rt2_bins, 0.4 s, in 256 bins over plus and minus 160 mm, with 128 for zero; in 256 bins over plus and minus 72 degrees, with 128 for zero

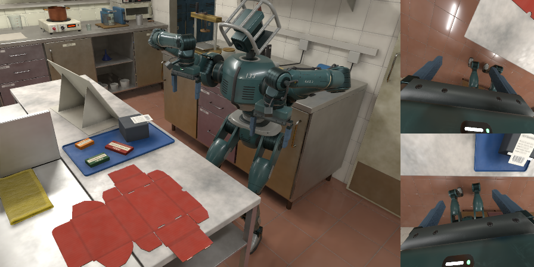R 407 -90 253, 0 0 -100, 0 -100 0, 110. L 488 334 228, 0 0 -100, 0 -100 0, 110. Base. Camera 1356 668 751, -71 -50 -50, -59 80 3

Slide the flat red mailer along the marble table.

0 128 128 128 128 128 128 0 128 128 128 128 128 128 0 168 182 121
